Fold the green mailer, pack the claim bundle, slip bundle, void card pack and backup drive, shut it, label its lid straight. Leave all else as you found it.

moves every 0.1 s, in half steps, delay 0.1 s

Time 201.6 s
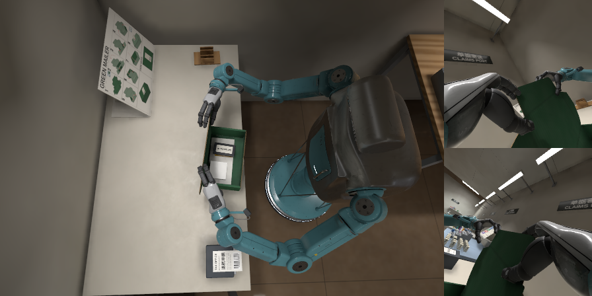C571 R492736355481553418469417454063t516508624i521586625m504586625e567769410 L494736307476553581534583456062t515492625i521415626m504414625e573760240

R506506496495482534500t499500500e492492496 L508506506501518534500
R512506498497482534500 L514506502499518534500i500499500
R518508499499480534500t497501500e492492500 L518506501499520534500
R518512501499478534500t496501500e492488508 L518506501497520534500
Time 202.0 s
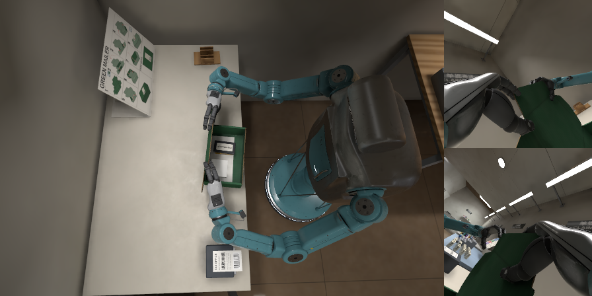C571 R496737353479546414499412453063t518507624i520586625m504586625e565767410 L497738309475545585502589454062t515492625i521415626m504414625e571762245

R518512503501478536500t495501500i502499500 L518506501495518534500
R520514503503478536500 L518508503493518532500i500498499
R520518501505478536500t494500500 L514510500491520532500
R518520501507476536500i503497501 L512512500491518532500
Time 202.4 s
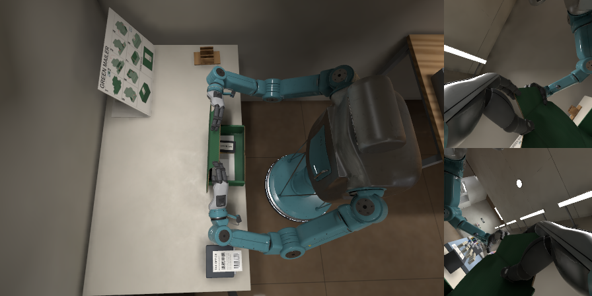C571 R499738354480543412523415453062t517509625i518587625m504586625e563765410 L501739309475543587477585452062t515492625i522416625m504414625e569761248

R518520499509476536500 L514512500489518532500i499498500
R520522499511476536500t495498499i506495501 L514514500487516532500
R520526499513478536500t497499499i506499500 L512516502487514532500i498498500
R518534499517480537500t499504500i505497501m500498500 L510524502485514532500i497498500
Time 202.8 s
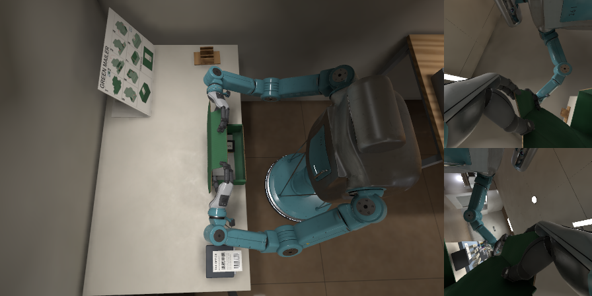C571 R502741354480542412549426453063t515509625i517588625m504586625e561762410 L505743309476544587451572450062t515492625i523414625m504414625e567759249

R516544496517480535500t500509500i504495501m500497500 L506532500485510530500
R508562496511488524500t500507500i504494501 L498552500493502518500
R498572500504496510500t500503500i504494501 L490560498502496504500i496498500
R493530522504498502500t500497500i504495500m500500499 L491516480502498496500m503505500e502496488
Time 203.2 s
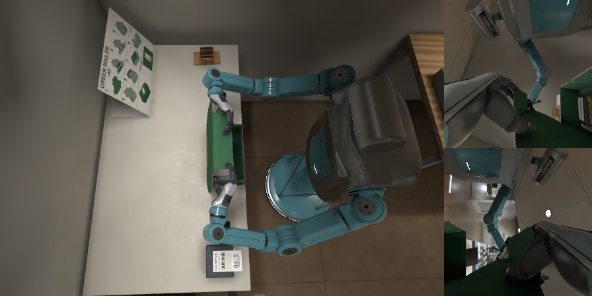C571 R504750354477543412565440454057t515515624i518592625m504583626e562763410 L506752309473544585436558450063t515492625i524418625m501410625e568760250

R495476544508496496500t500493500i502493500m501501500 L495462458498500492500i495493500m503507500
R494460560502500486500i502491500m501501500 L496448440500496484500i496493500m503507500
R494464564497508478500i502491500 L496460438505490476500i499498500m501502500
R490474566491512472500i502493500 L494472436511486472500i502502500m499499500
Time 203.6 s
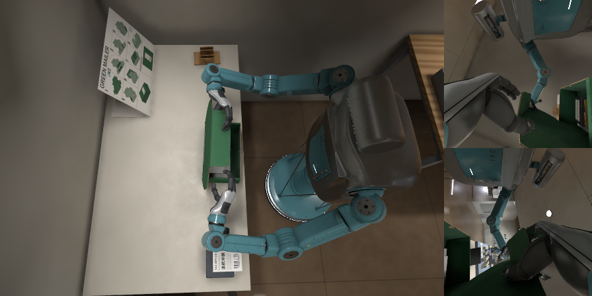C571 R503746363480545413561436453062t515509624i520588625m504585625e561759415 L505746300474545586442564449063t515492625i518412625m505416625e567756244

R488478566489514470500i502494500 L492478438513484468500
R488480566489516468500 L492482438515484468500
R490482560489514470500 L494482440513486470500m500499500
R495490538493510480500i500499500 L495488462509492482500
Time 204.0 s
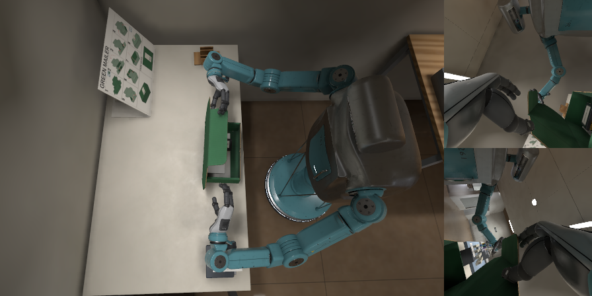C571 R500741377480543412539421453060t515509624i522582625m504586625e563759421 L504741286475542587464579451062t515492625i521414625m504415625e571756239

hold
Ri500501501 L500500500500498498500
Ri500502501
L500502500500500500500
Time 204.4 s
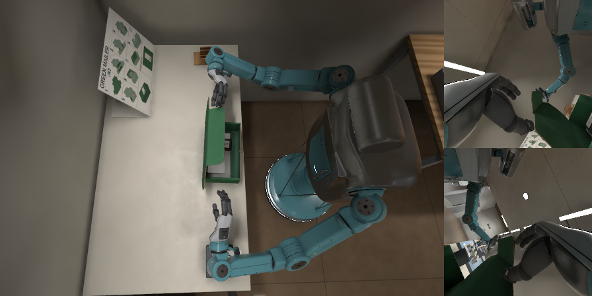C571 R500740380480542411533418454061t515509624i522583626m504586625e564760422 L503740283474542587470582452062t515492625i521414625m504415625e572756238

Ri499502500
R498500500
hold
Ri500501499
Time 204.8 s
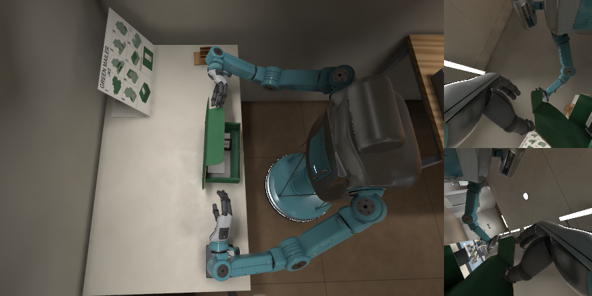C571 R500740380480542411533418454062t515509624i521585626m504586625e563759422 L503740283475542587470582452062t515492625i521414625m504415625e571756238

R500500500500502500500t500497500i500503499m500502500 L500500500500498500500t500503500i500497500m500497500
R492504500506516494500t500492500i500510499m500508500e518514517 L490504500494482494500t500508500i500493500m500492500
R480510497514534488500i500511500 L480510499486466488500
R476512497518544487500i500509500 L476510501482456485500
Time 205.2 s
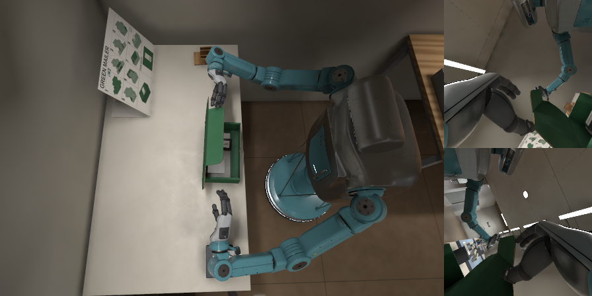C571 R497742380471547417523419446076t515502625i521594625m504592626e567762424 L501742283466547581480581445075t515498625i521408626m504408625e575758235

R474512497518546485500 L474512501482454483500e545510459
R474514497518546485500i500499500 L474514501482454483500
R472514497518546487500i500496500 L474514501482454483500
R472512495518546487500 L472512503482452483500
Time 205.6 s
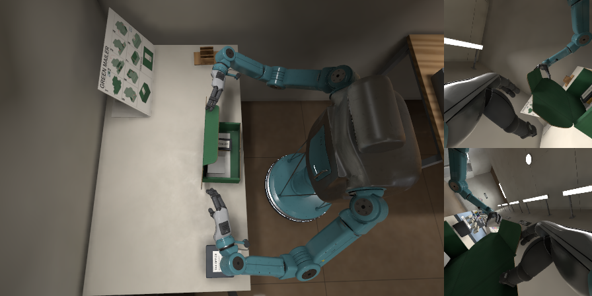C571 R491745380452562438493427432079t515501624i521596625m504593625e574767429 L494745282449563559511573432078t515500625i521407626m504407625e583759227

R472512495518546485500 L472512503482452485500
R472512495518546487500i500499500 L470512503482454485500
R468514493518546487500 L468514507482456485500
R459516481514540488500 L457516519486462488500
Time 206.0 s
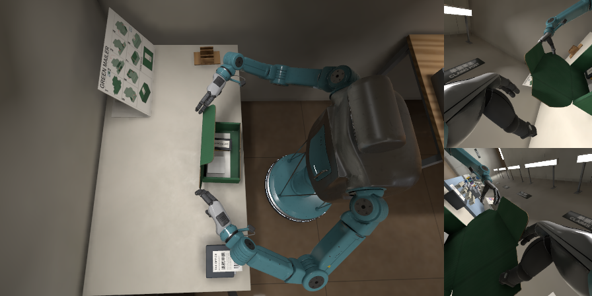C571 R484748380443575466462440430078t515501624i521594625m504593625e575766432 L487748282442575531542560432078t515500625i521407625m504407625e584753222

R451518467510530492500 L449518530490468490500
R465514473506518496500 L461512523494480494500
R486506490 L484504510
R500500498
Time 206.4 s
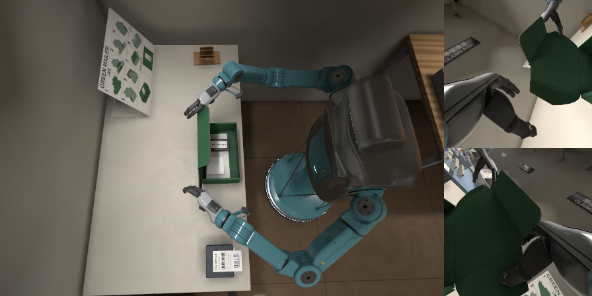C571 R477751376442579478450444434078t515500624i521594625m504593625e570765427 L480751286442579519555555437078t515500625i521407625m504407625e578752227

hold
hold
hold
R503496526 L493496528498498500500
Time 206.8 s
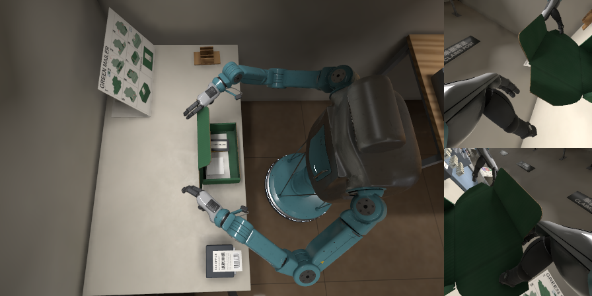C571 R477751375442578478450444434078t515500624i521594625m504593625e571765426 L480751286441579519555555437078t515500625i521407625m504407625e578753227

R506494554 L486492554498494500500
R500496574 L474496557
R486498570500498498500 L469504545
R461504529500496498500 L477506523
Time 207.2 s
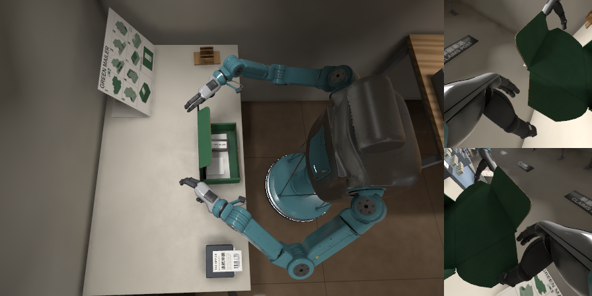C571 R477750389443579478450445434078t515500624i521594625m504593625e573763433 L475751297441579516556555438078t515500625i521407625m504407625e571753236

R442508488502496500500
R459506477502496500500 L500502500
R484500490
hold
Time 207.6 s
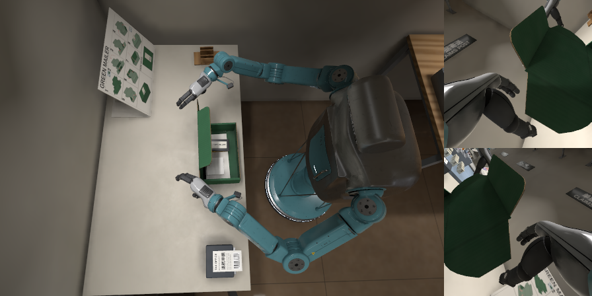C571 R469751386444579477452445432078t515500624i521594625m504593625e567759429 L474751297441579516556555438078t515500625i521407625m504407625e570753237

hold
hold
hold
L500500498
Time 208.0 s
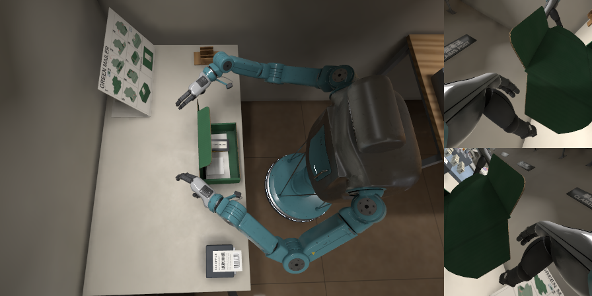C571 R469751387443579477452445432078t515500624i521594625m504593625e567759429 L474751298441579516556555438078t515500625i521407625m504407625e570753237

L498500498
hold
hold
hold
R508500490 L508500510
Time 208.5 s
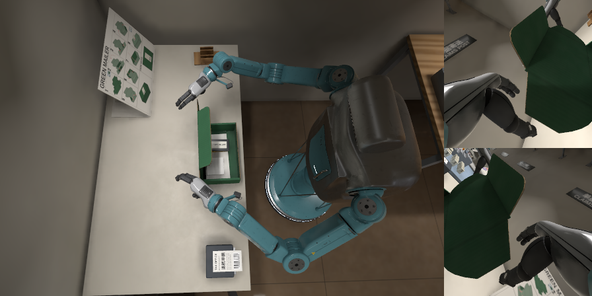C571 R469751387443579477452445432078t515500624i521594625m504593625e567759429 L474751297441579516556555438078t515500625i521407625m504407625e570753237

R517502480500500498500 L515502518502500498500
R523504481 L521504523
R527506483500500500500 L525506521
R533506483500500502500 L531506523500500502500
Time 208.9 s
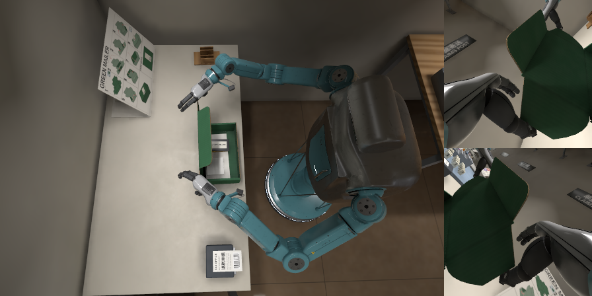C571 R473751383444579477451446432079t513499624i521594625m504593625e569762429 L478752301441579517557555438080t512502624i521407625m504407625e571755238

R537508481498500500500 L535506525t504497500
R533508483492504492500t505503501 L529506523508496492500t507495501
R524506485485508482500t508505502 L521506519517490482500t510494502
R518508487481510475500t510506502e500512486 L516508516523488477500t511494502
